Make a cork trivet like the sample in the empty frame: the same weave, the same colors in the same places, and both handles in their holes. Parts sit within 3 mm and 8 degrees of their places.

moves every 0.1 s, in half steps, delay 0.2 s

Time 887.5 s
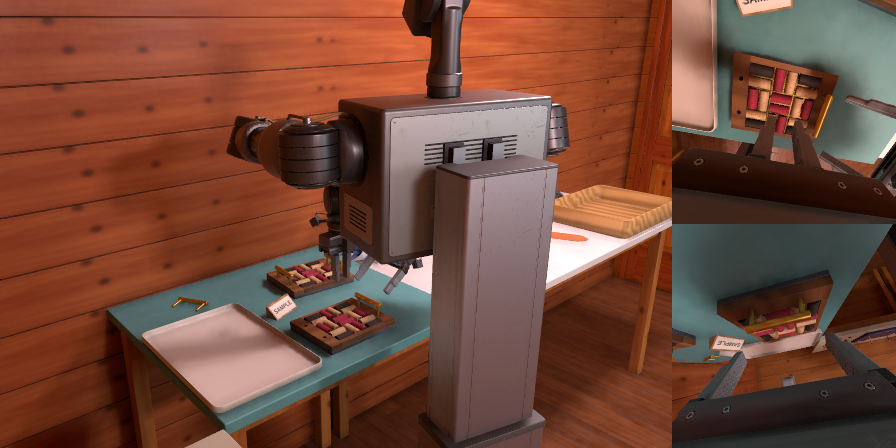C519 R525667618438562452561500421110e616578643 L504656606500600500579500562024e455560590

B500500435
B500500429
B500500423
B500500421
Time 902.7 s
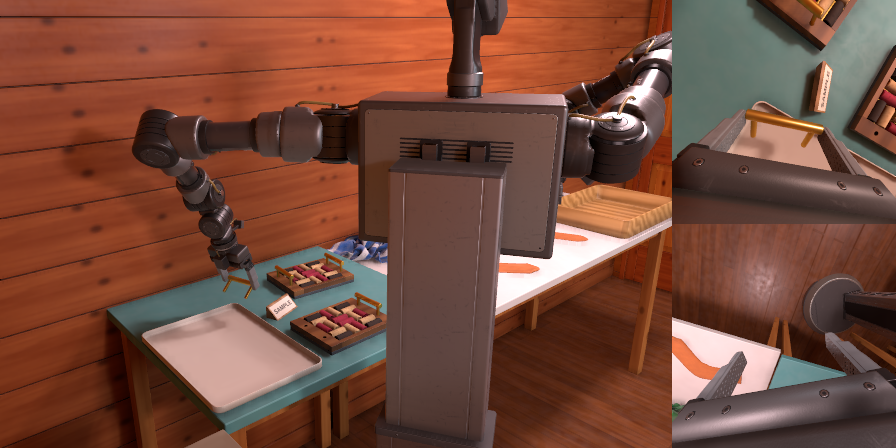C519 R633623601500600500469500405110e678518578 L438667617525590536582500443099e406555556

L534500482517508486500e501486530
L530502480515508487500e505478573
L535502479515508487500e511490592
L535502477515508487500e514510587
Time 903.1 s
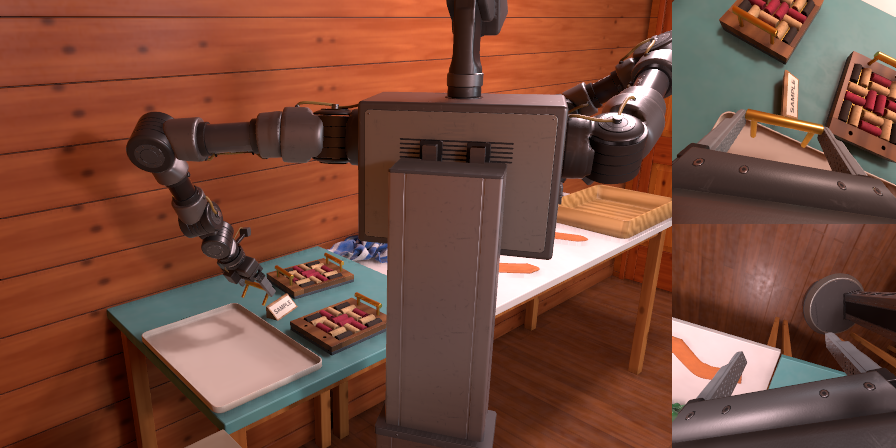C519 R633623601500600500469500405110e678518577 L446667613536581546579500439099e405555555

L539502476517508486500e518528579
L550500470523510481500
L564500461528512474500
L571500455530514470500
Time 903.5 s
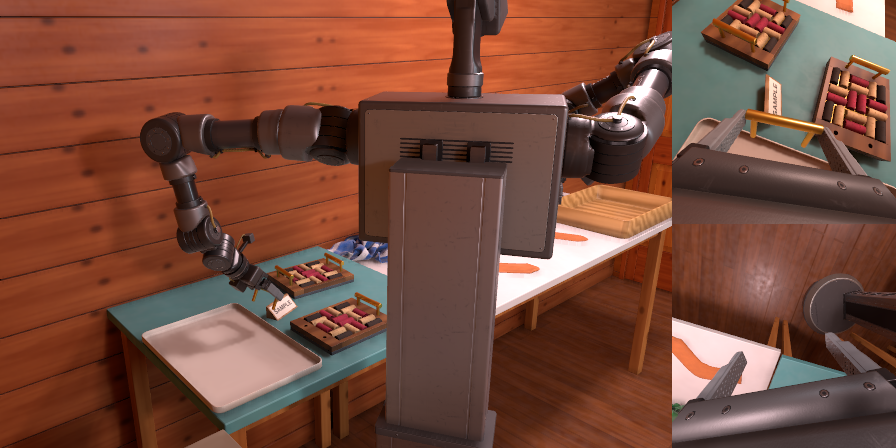C519 R633623601500600500469500405110e678518578 L455668607547570553575500433099e410558576

L580502450532514469500e542632530
L590502442532514469500e536632491
L590504437528512472500e528614462
L582506439519508479500e519584454
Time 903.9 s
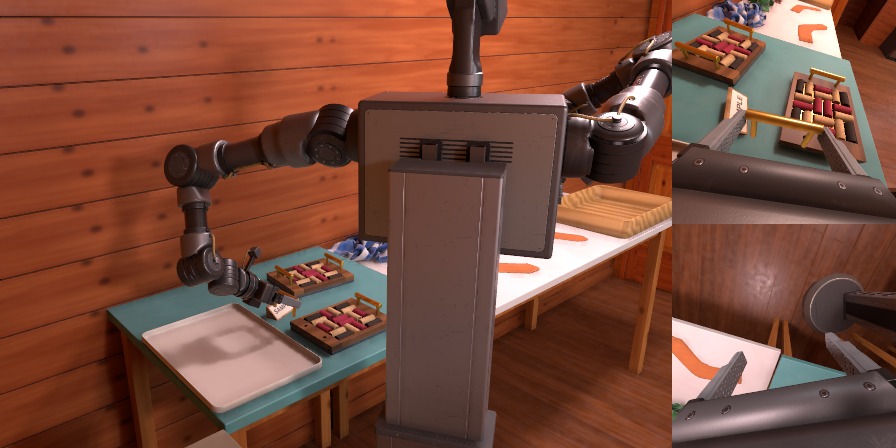C519 R633623602500600500469500405110e678518578 L470669598565548559568500426099e417582583

L566512448510504487500e514562457
L546518465503502495500e510540468
L526520481502502499500e507524477
L511514494e503512485
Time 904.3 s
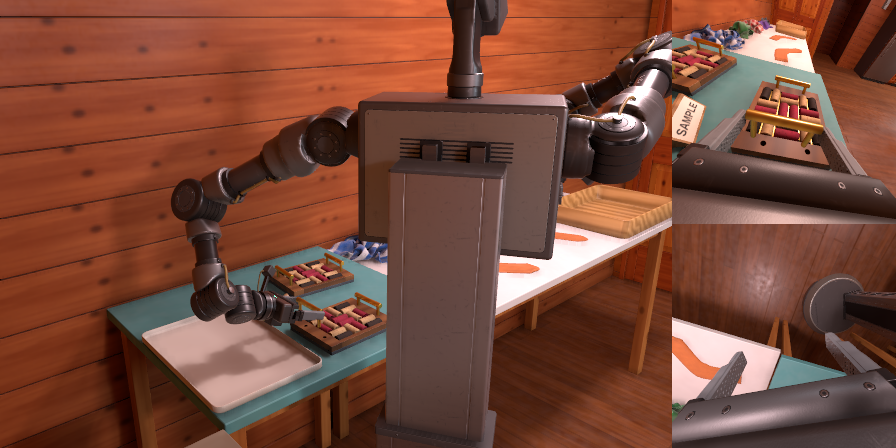C519 R633623601500600500469500405110e678518577 L484671587571535561565500424099e421596575

L503508497e500506490
L499504498
hold
hold
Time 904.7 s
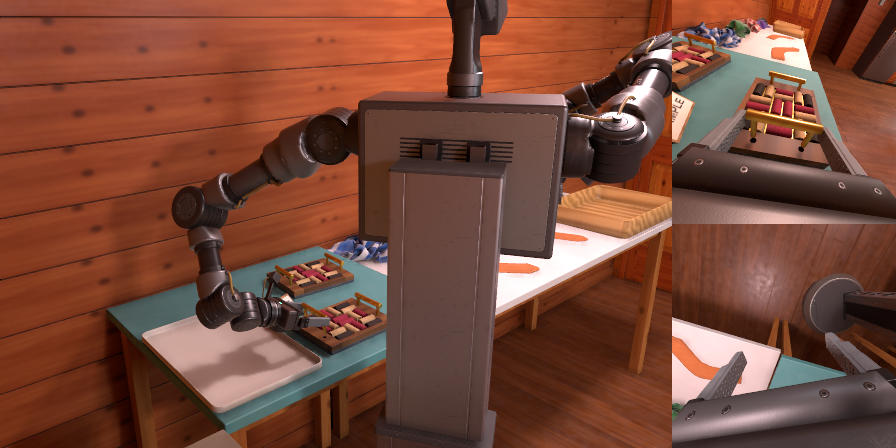C519 R633623602500600500469500405110e678518578 L485673587572535560564500423099e421598573

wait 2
L503504500
L503510500502500499500e502508490
L503512500e501508486
L499510498e499504486
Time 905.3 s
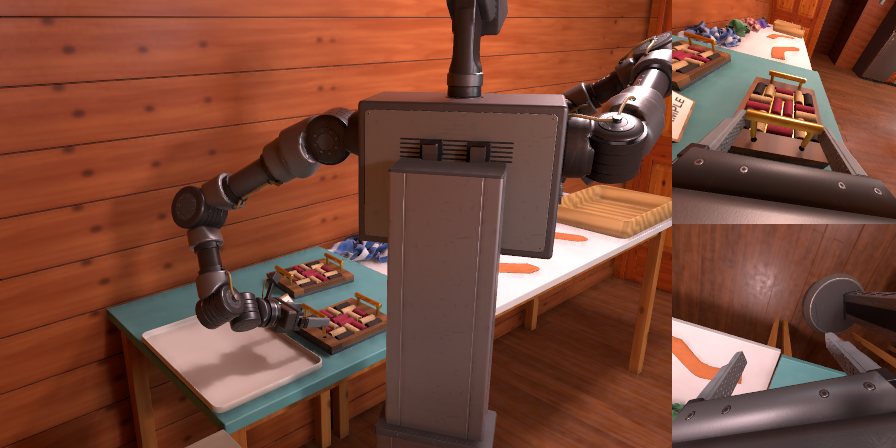C519 R633623602500600500469500405110e678518578 L485674587572535560564500423099e421599572

L499510498e500504490
L499510498e500506490
L500508500
hold
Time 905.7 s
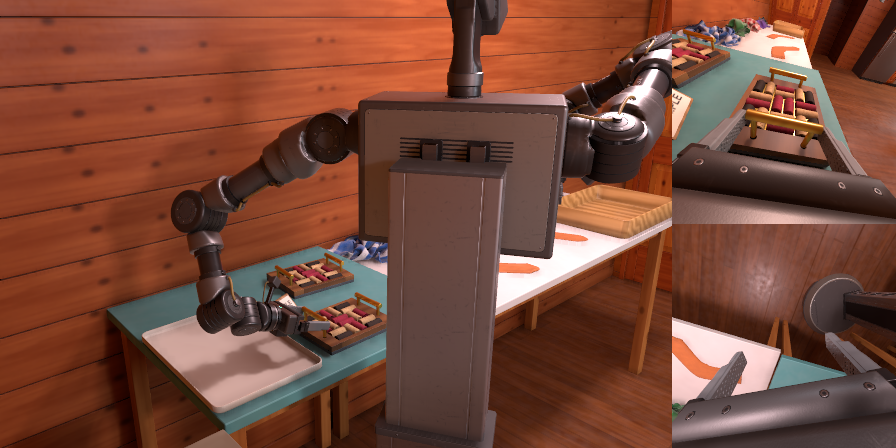C519 R633623602500600500469500405110e678518578 L485676587572534561564500423099e421600570

hold
hold
L502506499
L502514499
L502518499e503510485
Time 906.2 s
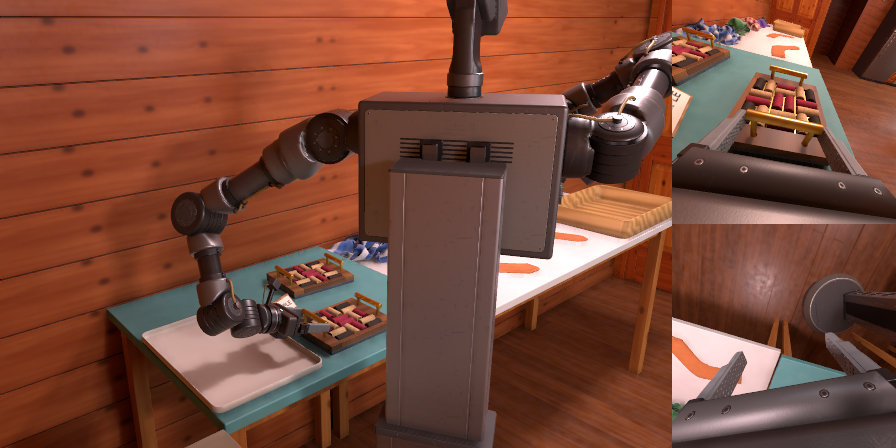C519 R633623602500600500469500405110e678518578 L485677587572534560564500423099e421600569

L500514500e500506484
L500508500e500502490
hold
hold
